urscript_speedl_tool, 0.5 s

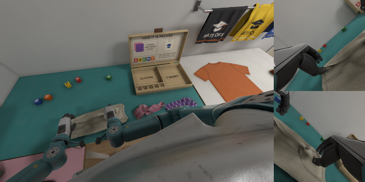R -159 594 238, -13 93 34, -33 -37 87, 26, tips 15 27 125, 21 67 125, 4 67 125. L -370 597 193, -18 87 46, 30 50 -81, 25, tips 15 -27 125, 21 -67 125, 4 -67 125. Base. Head -26 56. Camera 1424, 0 83 56, 100 0 0

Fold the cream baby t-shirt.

speedl(in_tool([-0.013, 0.006, -0.062, 0.28, -0.01, 0.00]), a=5) # right
rq_move(177) # right
set_thumb([0.000, 0.000, 0.000]) # right
set_index([0.000, 0.000, 0.000]) # right
set_middle([0.000, 0.000, 0.000]) # right
speedl(in_tool([-0.010, -0.012, -0.057, -0.28, 0.03, 0.04]), a=5) # left
rq_move(179) # left
set_thumb([0.000, 0.000, 0.000]) # left
set_index([0.000, 0.000, 0.000]) # left
set_middle([0.000, 0.000, 0.000]) # left
set_base([0.000, 0.000, 0.000])
set_head([0.00, 0.00])
